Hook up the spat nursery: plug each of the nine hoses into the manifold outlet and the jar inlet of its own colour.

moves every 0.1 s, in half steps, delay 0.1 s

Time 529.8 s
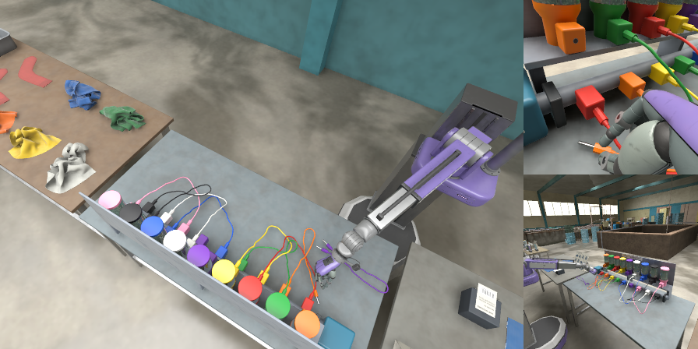C556 R584809324509585448400506492000t511538622i521557621m506537582r491531578l482532570e625760371

R512498497498568502500t500499500i498501500m500500504
R512500495500572504500t501500500i498500500
R512498495500572504500
R512498495500572504500t502501499
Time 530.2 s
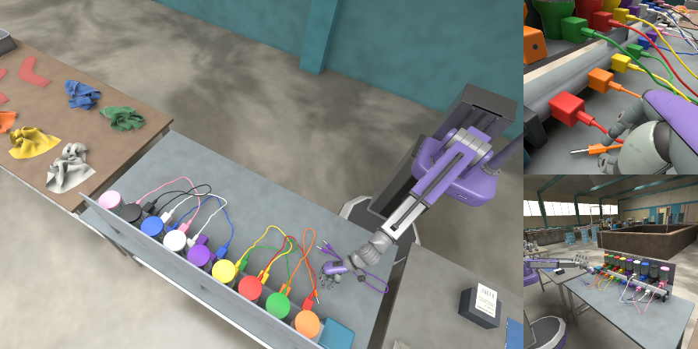C556 R586809323485585449407505537000t512537622i519558621m506537585r491531579l482533570e637761360

R510498495500574504500i499500500
R510500495502572502500m500500501
R510500495502568502500t501500500i499500500
R510500495502562502500
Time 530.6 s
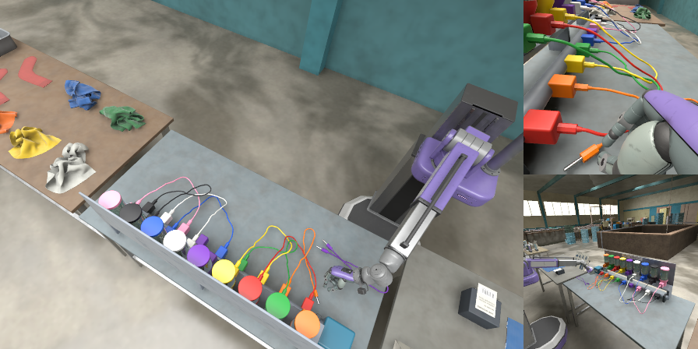C556 R587809323461584462435504576000t513538622i518558621m506537586r491531579l482533570e643762343

R508500495500552502500
R504500496500538500500t501501500i499500500
R504500498500524500500
R502498500
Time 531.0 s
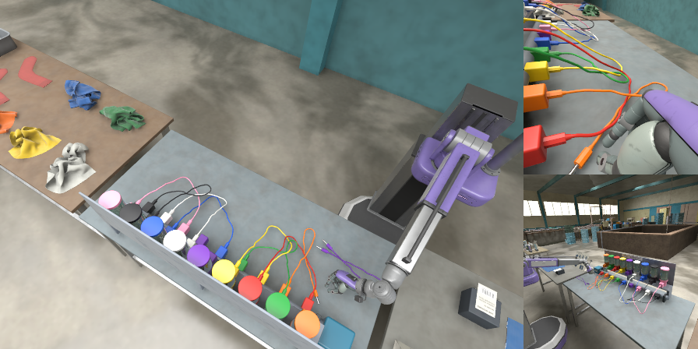C556 R588809322450583476462504593000t514538622i517558621m506537586r491531579l482533570e642763330

hold
hold
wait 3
R498500504
hold
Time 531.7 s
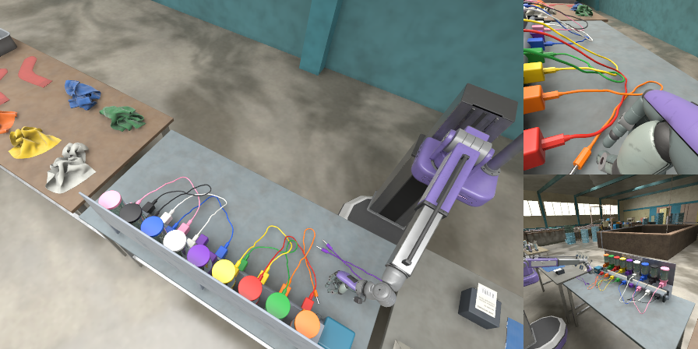C556 R588809322450583478465504594000t515538622i516558621m506537586r491531579l482533570e641763328

hold
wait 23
R494504501i499509502
R486512499500500498500i499507501
R476524498i499504501
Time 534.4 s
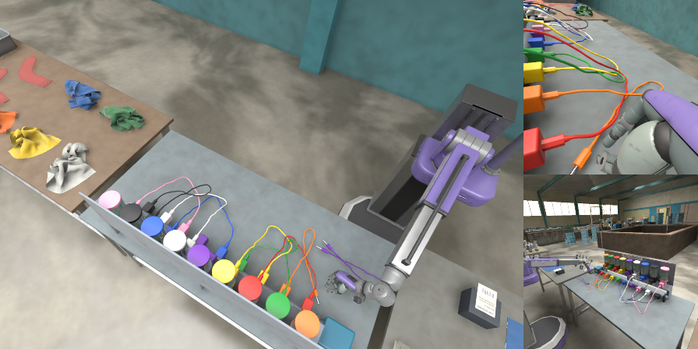C556 R588810322450584478465504594000t515538622i516560622m506537586r491531579l482533570e640763328

R468532495
R464536495
R464532495i500498500
R466528495i501496499
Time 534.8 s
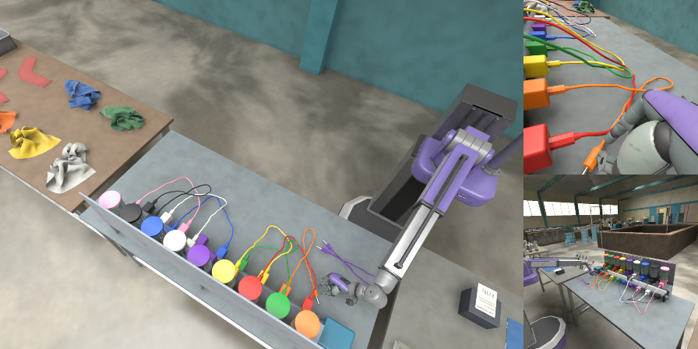C556 R582816321450584478465504594000t515538622i515564623m506537586r491531579l482533570e635769326

R470522496i501495499
R476520498
R482518499500498500500i499504501
R492518499500494500500i499505501
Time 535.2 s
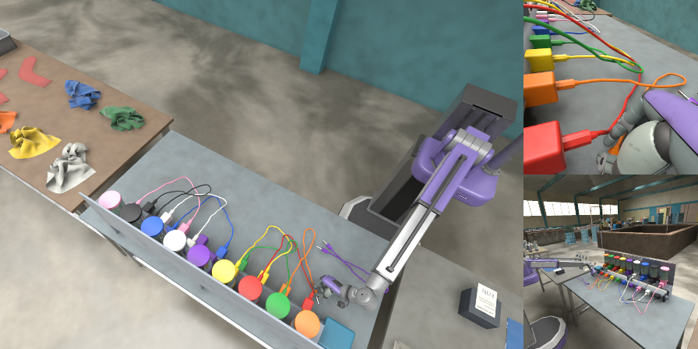C556 R576821320450584478465504594000t515538622i516559621m506537586r491531579l482533570e629773324

R502516502500490498500i499505501
R514510505500484498500i500499500
R525504508500478496500i501497499
R533500511502472496500i501496499
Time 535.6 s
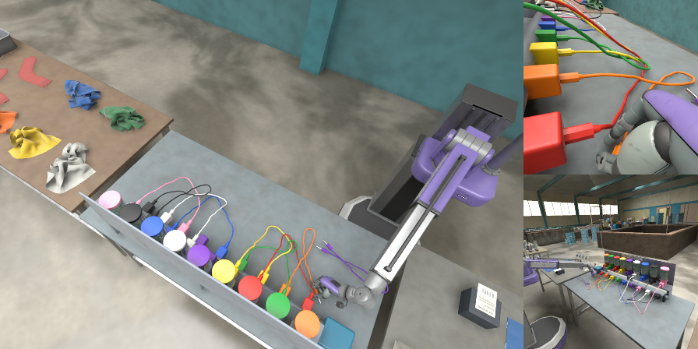C556 R576824320452584476459503591000t515539622i516562622m506537586r491531579l482533570e630776326

R535498513502468496500
R537498515502466498500i499505501
R537498517500466498500i499506501
R537498519500466496500
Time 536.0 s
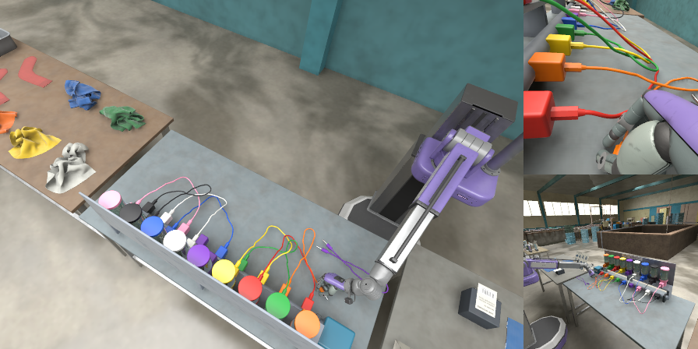C556 R583824322460586468441503581000t516539622i517559621m506537586r491531579l482533570e637775336

R534498523502464496500
R532496523502464498500i500501500
R530498523502468498500i500501500
R523498518502474498500
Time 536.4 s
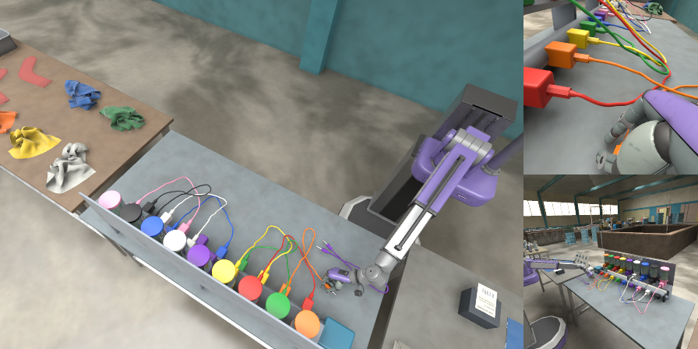C556 R590824325470587460424503564000t515539622i516564622m506537586r491531579l482533570e644774347

R515498513502482498500i500502500
R507498509i499503501
R504498504t500503499i500501500m500499499r500500498
R502498502500498500500t500506498i500497500m501498496r500499496l501499497
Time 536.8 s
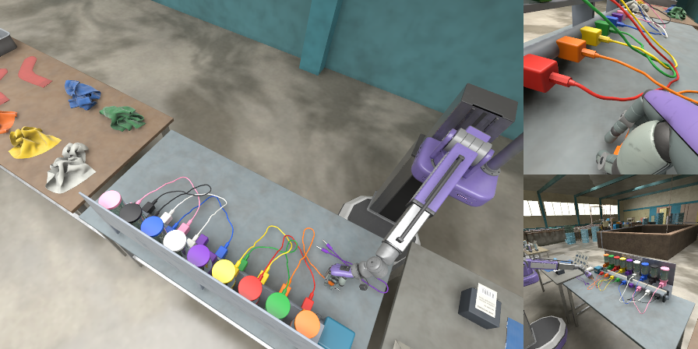C556 R594824327477588458416503554000t515539622i516566622m506537586r491531579l482533570e647773354

Rt501507497i501495499r500499496l502499496
Rm500498496r500499496
Rt499497501i499503500m500500502r500501502l500501503
Rt499496502i499503501
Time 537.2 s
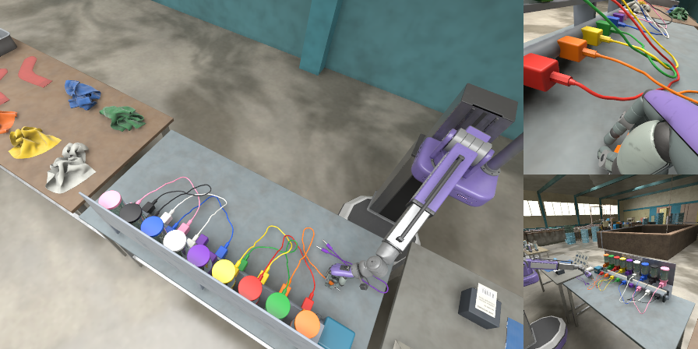C556 R594824327477588458415503553000t516543620i516562622m507536584r492530575l483531566e647773354

Ri499503501
Ri500500501
Ri500497499l500500501
Ri501495499
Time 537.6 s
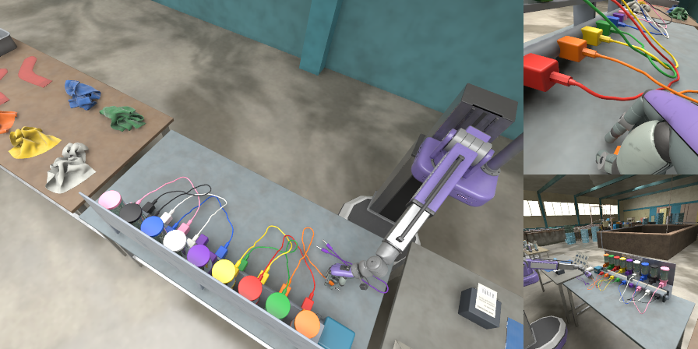C556 R594824327477588458415503553000t516539622i515566623m507536586r492532578l482532570e647773354

Ri500498500
Rt500495500i500502500
R498496500t499490500i499505501
R498494498
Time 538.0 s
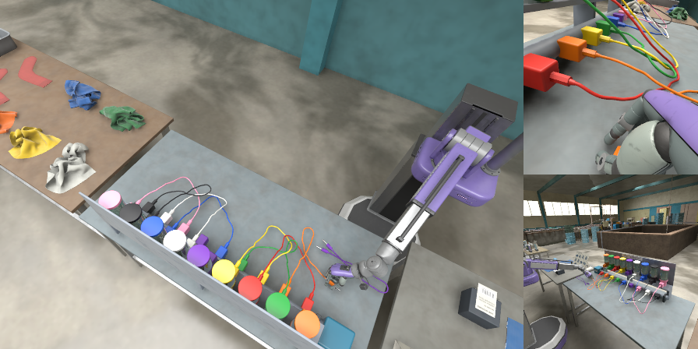C556 R594824327477588458415503553000t516536622i516564622m507536586r492532578l482532570e647773354

R498484498
R498472496t500497500
R496460498498494500500
R494454501498486500500
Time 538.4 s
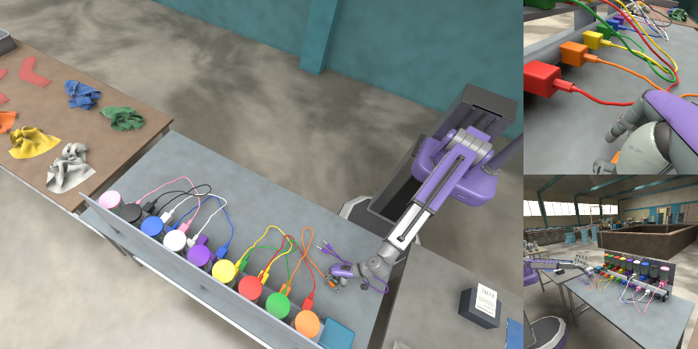C556 R594820326477588458415503553008t515529622i515567623m507536586r492532578l482532570e647770354

R493456511498472498500
R491464517498456498500
R490472521498442498500
R488476523496434500500
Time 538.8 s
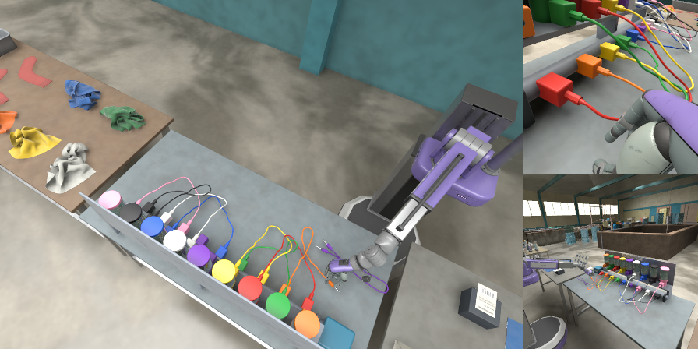C556 R592813328489587453405505532008t515528622i515567623m507536586r492532578l482532570e644763361

R486482525494428498500
R486486525494428498500
R484492523496428498500
R486496521496426498500
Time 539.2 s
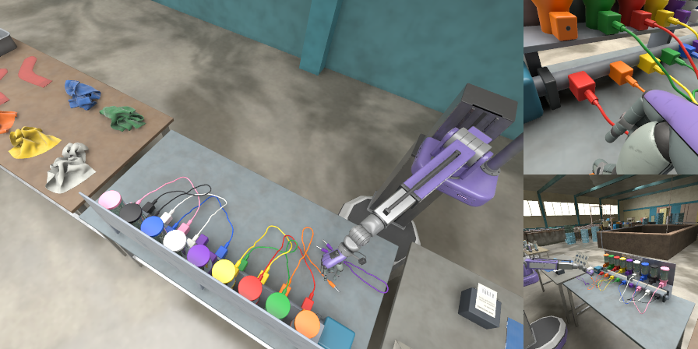C556 R591810333513586451401507485008t515528622i515567623m507536586r492532578l482532570e633760377

R486500519496430498500
R491500517496436496500
R493502513496450496500
R495502510498464498500
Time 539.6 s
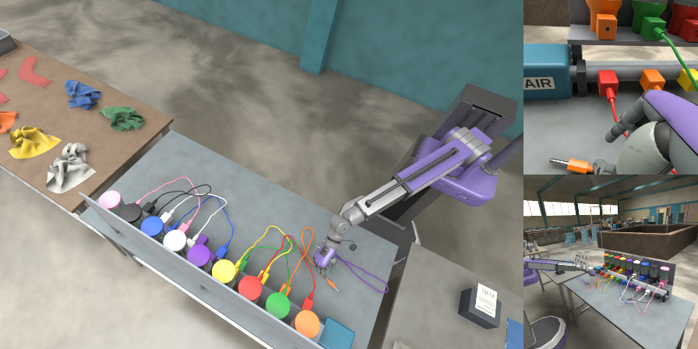C556 R589810337534585461418507443008t515528622i515567623m507536586r492532578l482532570e617761386

R498500506498480498500
hold
hold
hold
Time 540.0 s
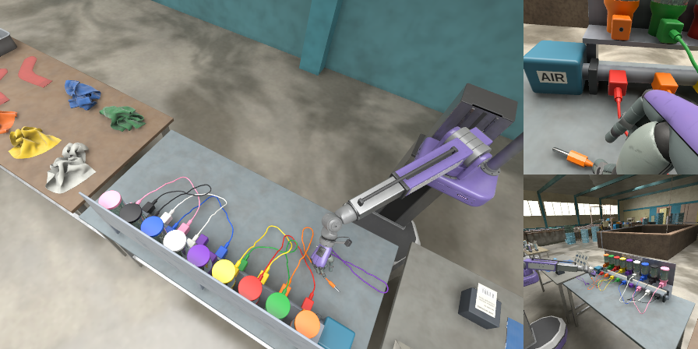C556 R589810338540584464425507434008t515528622i515567623m507536586r492532578l482532570e609762387

hold
hold
R502500500
hold
R502498500
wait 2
R504504496
R511512491500498500500
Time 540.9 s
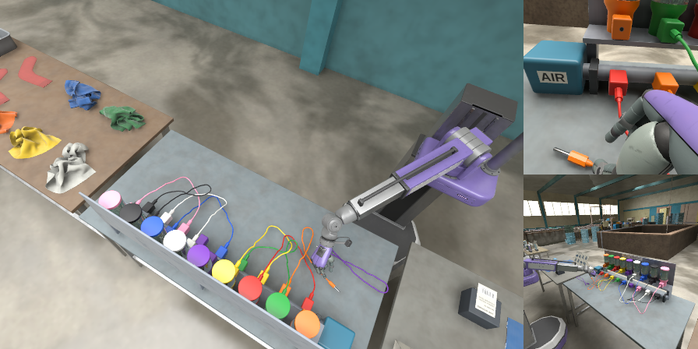C556 R589810337540584464425507434008t515528622i515567623m507536586r492532578l482532570e609762387

R518524481
R522534476498496500500
R524542474
R524542476498498500500
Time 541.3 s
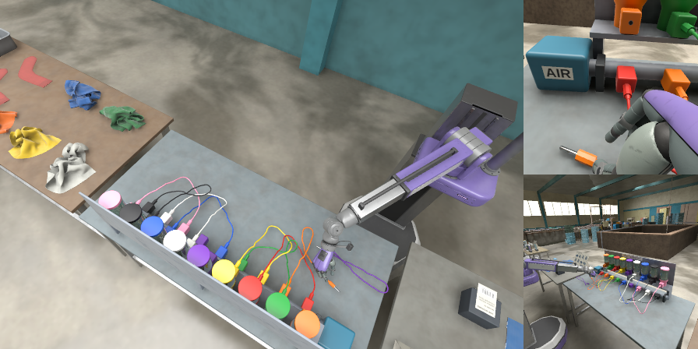C556 R592815334541584465427507433008t515528622i515567623m507536586r492532578l482532570e611766384

R520540482500498500500
R511530489
R504520496
R502512500
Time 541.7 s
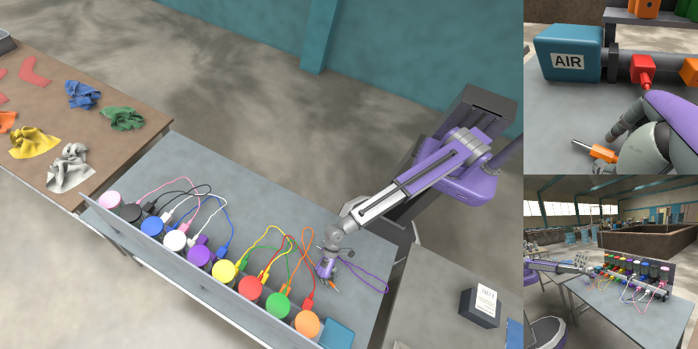C556 R595823330541584465427507431008t515528622i515567623m507536586r492532578l482532570e613773381

R502504500
Ri500501500
R502502500
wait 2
R502502500500500498500t500504500i500496499
R502502500498500498500t500505500i500495499
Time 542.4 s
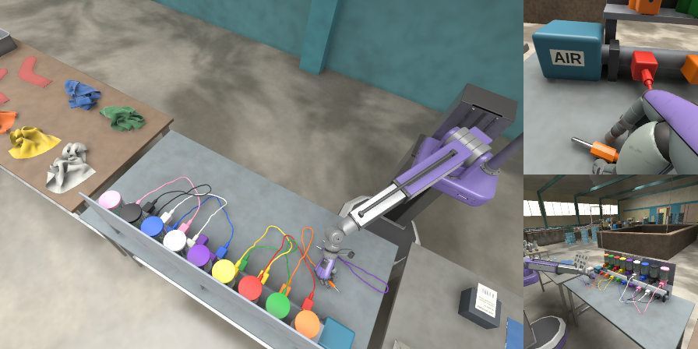C556 R595824330541584464427506432008t515528622i515567623m507536586r492532578l482532570e614774381

Rt500505500i500496500
Rt500505500i500501500
Rt500504500i500501500
Rt500504500i500498500
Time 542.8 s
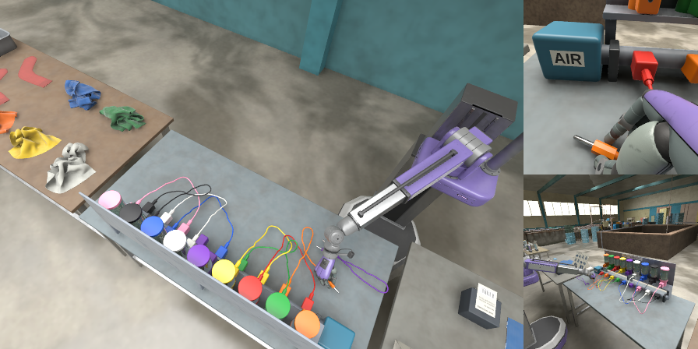C556 R595824330541583464427506432002t515533622i516563622m507536586r492532578l482532570e613775381

Rt500504500
R502500500502500500500t500505500i500499500
Rt500505498i500499500
R500500500500500498500t501513494i502489497m500499497r500499496l501500498
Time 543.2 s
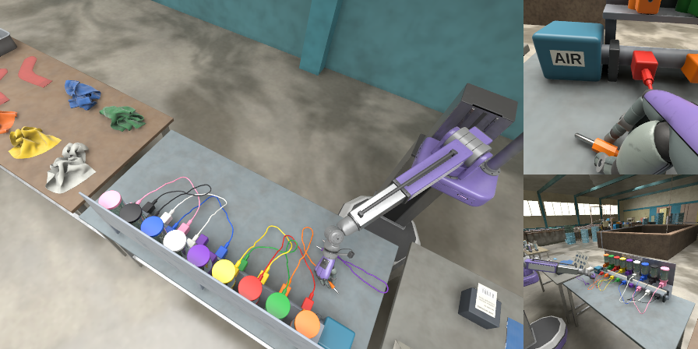C556 R595824330542583464427507432000t516536623i516564622m507536586r492532578l482532570e614774381

Rt502520490i504480494m500498496l502499496
Rt502521490i504478493m500498496r500499496
R502500502t501516493i502482495m500498496r500499496l502499496
Rt500509496i499489497m500498496r500499496l501499496
